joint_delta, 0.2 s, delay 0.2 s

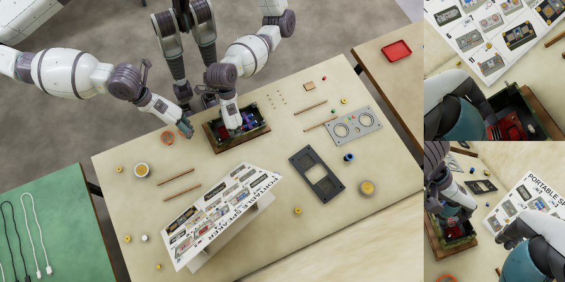R joints 38 77 -47 139 55 -54 28, 440 -236 192, -1 0 -100, 82 57 0, 119, tips 21 -14 152, 30 130 154, 6 130 155. L joints 26 20 -53 121 -3 -94 56, 495 -35 41, 2 0 -100, -100 -1 -2, 13, tips 22 -34 153, 23 -82 155, 9 -54 86. Torso joints 568. Base. Camera 861 -262 1185, -29 12 -95, 41 91 -1

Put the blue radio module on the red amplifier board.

Rt500500500i500500500m500500500 L501500501502501498499501t500500500i500499500m499499506 B500500500
